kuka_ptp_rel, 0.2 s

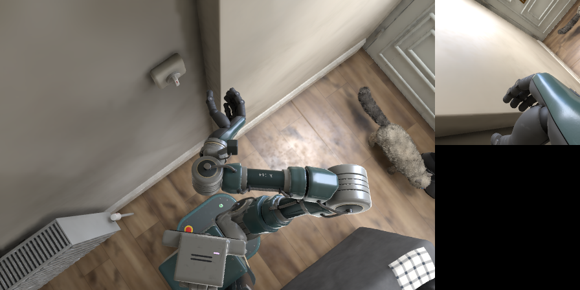R joints 16 139 37 128 94 -101 -153, 366 -295 1325, 94 -31 -11, -32 -79 -53, 50, tips 15 15 124, 21 79 125, 4 79 125, -12 80 122, -27 82 109. Torso joints 606. Camera 159 -144 2137, 13 -8 -99, -59 -81 -1

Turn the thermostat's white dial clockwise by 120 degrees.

PTP_REL {A1 0.54, A2 0.89, A3 0.96, A4 6.35, A5 -9.09, A6 4.23, A7 -7.17}
GRIP(49.7)
